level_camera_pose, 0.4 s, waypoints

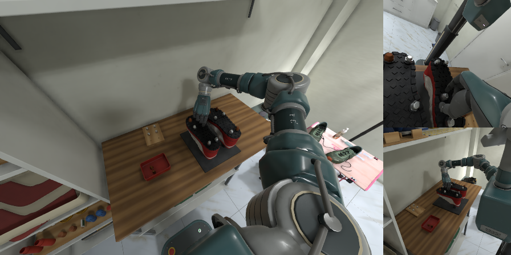R 63 484 456, -1 100 -1, -20 -1 -98, 15, tips 15 26 125, 15 69 125, 6 43 70, -10 40 63, -22 40 57. Base. Head -30 49. Camera 679, 0 76 65, 100 0 0
R516621364499600499480499402015t500500500i500500500m500500500r500500500l500500500 B500500500 E500500

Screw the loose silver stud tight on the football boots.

R516621364500600500567500426015t500499500i500499500m500500503r500500503l500500501
